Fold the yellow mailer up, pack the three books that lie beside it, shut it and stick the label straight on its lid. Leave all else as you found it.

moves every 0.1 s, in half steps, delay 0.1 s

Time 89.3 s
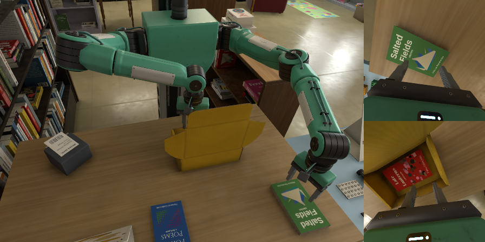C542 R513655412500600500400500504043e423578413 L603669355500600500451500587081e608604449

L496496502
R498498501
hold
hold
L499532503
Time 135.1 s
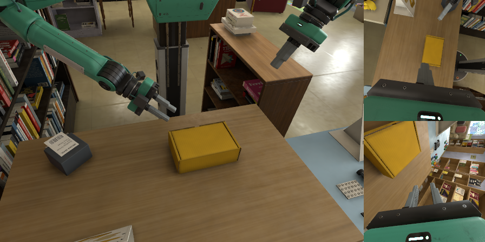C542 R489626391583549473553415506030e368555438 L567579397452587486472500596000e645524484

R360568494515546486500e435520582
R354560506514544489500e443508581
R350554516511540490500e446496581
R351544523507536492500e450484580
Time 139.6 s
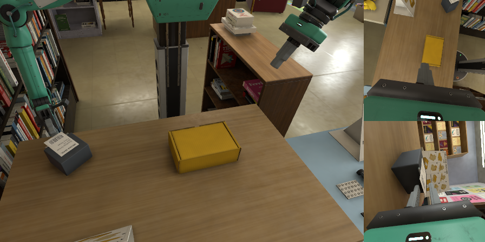C542 R380667408557508418505400494024e352572472 L567579397452587486472500596000e645524484

hold
hold
R499498503500500500476
R501498502
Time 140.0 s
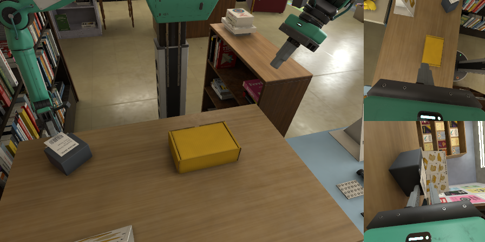C542 R381667407557507418505400495023e352572471 L567579397452587486472500596000e645524484

hold
hold
R499496503
R489492510499500498500
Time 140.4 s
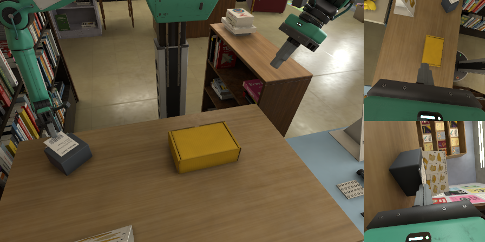C542 R381667407557507418505400495000e352572471 L567579397452587486472500596000e645524484

R476486520498500496500
R465478528496500497500
R465466528
R471444523
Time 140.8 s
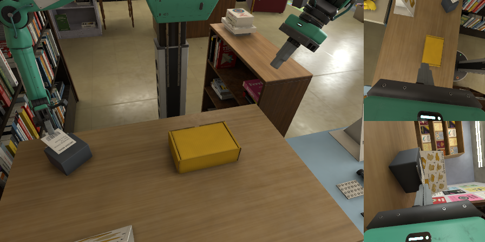C542 R377665410557505418503400496000e351571473 L567579397452587486472500596000e645524484

R484426517500502500500 L501502502
R517436512503504501500 L493522503
R550458507503508501500 L482542504501500497500
R581478503502512499500 L478552504e487510477
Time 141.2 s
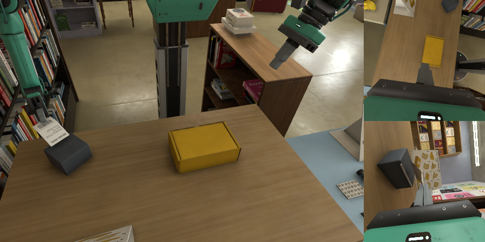C542 R374652413556506417504400495000e346558476 L566581397452587486472500596000e644525483

R598492500500514500500 L478552504501500497500
R606498500500514500500 L478550504500500496500
R607498502503514501500 L478550504500500496500
R607496502503514501500 L478550504501498497500
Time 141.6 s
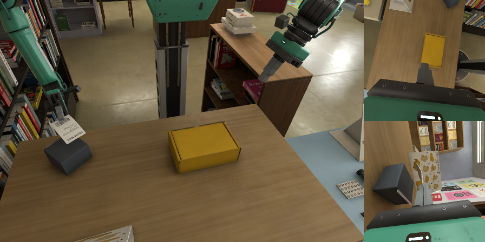C542 R394650413547507412503400494000e346557476 L561593398455588487472500596000e642528479

R607496502501514502500 L478550506501500497500
R607498502501514502500e523552478 L478552506500500496500e482512476
R607498502502514499500 L478550504500500496500e482508476
R606496500502516499500 L477550502501500497500
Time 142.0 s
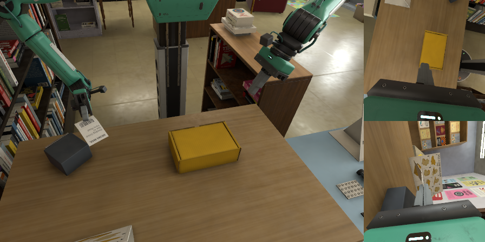C542 R420650412536508407503400492000e351569471 L555605398458590487472500596000e638532473

R607498502503516501500 L478552504501500497500
R607498502503514501500 L478550504500500496500
R607498502500514500500 L478550504500500496500
R607502502500514500500e566586475 L478550504503500496500e476518474
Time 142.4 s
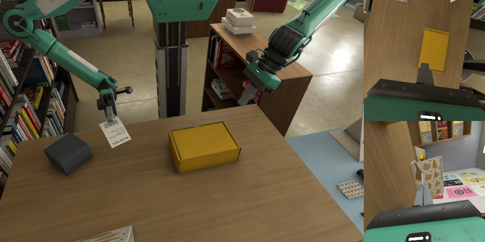C542 R440649412526510404502401490000e357581468 L551616398460591488472500596000e635535469

R606504503503512501500e575584475 L478550504501498497500e474516473
R607504502503512501500e579584480 L478550504500498496500
R606506503502512499500e588584484 L476550505500500496500
R606504503500512500500e595578485 L478550504
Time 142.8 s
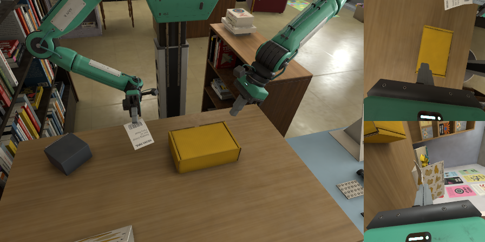C542 R463651411516511402502401489000e373600464 L545627399462592489471500596000e629539464

R607504502501512502500e601572489 L476550505501500497500
R607504502503512501500e607566493 L478550504500500496500
R606504504502512499500e611560495 L476552505500500496500
R606506504502512499500e615554498 L475550503501500497500
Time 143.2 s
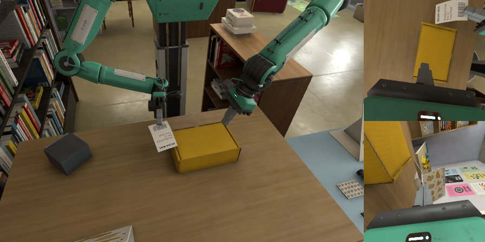C542 R489652411506512401501401488000e401619461 L540640399465593490472500596000e622546458

R606506503503512501500e618546501 L478546504501500497500
R606504503503512501500e622536504 L488528503501500497500
R600506505502510499500e617528508
R565520515500508500500 L499498503
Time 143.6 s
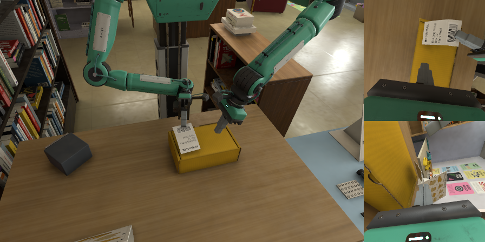C542 R509654411497513401500401487000e420626462 L536648400467594491472500596000e618549455

R527536525
R503540521
R496536511
R497522504
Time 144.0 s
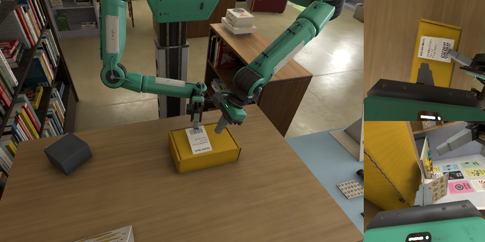C542 R518660414494513401500401487000e432630466 L536648400467594491472500596000e618549455

hold
hold
hold
hold
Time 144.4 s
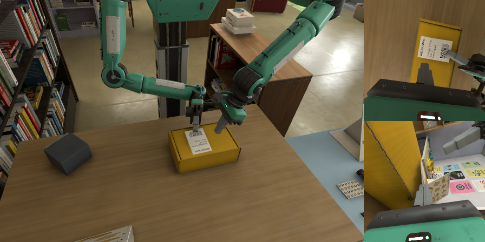C542 R518663415494513401500401487000e432630466 L536648400467594491472500596000e618549455

hold
R496498502 L501498502
R496498500
hold
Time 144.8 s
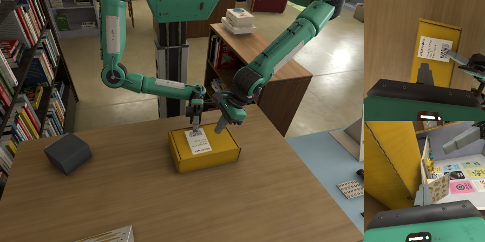C542 R518663415494514401500401486000e432630466 L536648400467594491472500596000e618549455

L499500503
hold
hold
R501496506 L479514497501500493500
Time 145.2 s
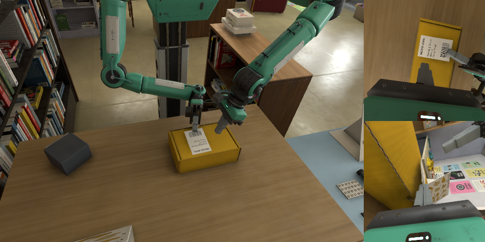C542 R518663414494514401500401486000e432630466 L536648400467594491472500596000e618550455

R503494512 L461532492503500488500
R504498513 L450540493505500487500
R504504513 L454536493503500488500
L472520498
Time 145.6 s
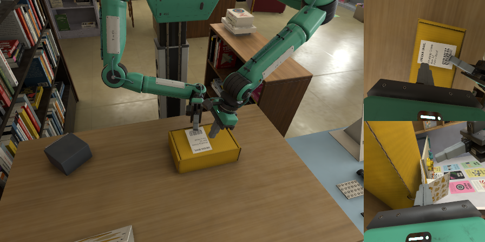C542 R519663416494514401500401486000e433631467 L529655398474596493471499596000e606554449

hold
L501498502
L501498502500500500500
L498502501
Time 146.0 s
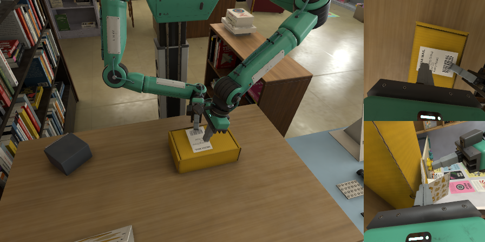C542 R519663417494513401500401487000e433631468 L526657398476597493472500596000e604554448

L488524497502500495500
L479548497503500492500e453530485
R498500501 L482552500e459532489
R499500503500500500510 L493540499
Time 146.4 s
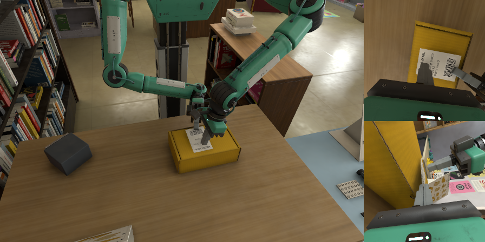C542 R519663417494514401500401486000e433631468 L524662397479598494472499596000e599557446

R500498504500500500509 L501522502
hold
L501522502
R499502503
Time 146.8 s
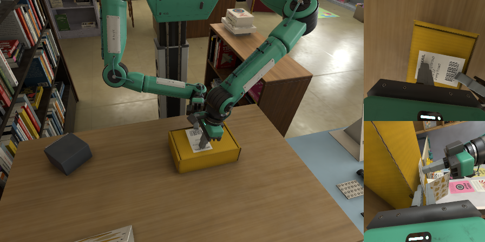C542 R519663417494513401500401487008e433631468 L523665397480598494472500596000e597559446

R496500515
R492496530502500499503
R488492539e488504508
R487484537500500500519 L500518504
